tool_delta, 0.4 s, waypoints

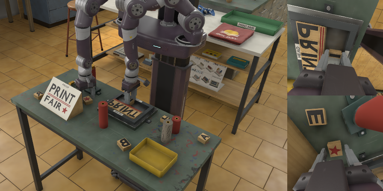R -258 908 1288, 1 100 1, 80 -1 60, 59. L -23 889 1262, 0 100 0, 59 0 80, 41. Base. Camera 937, 3 56 83, 100 -5 0

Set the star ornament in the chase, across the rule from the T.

R500500499500500500472 L500500500500500500515 B500500500
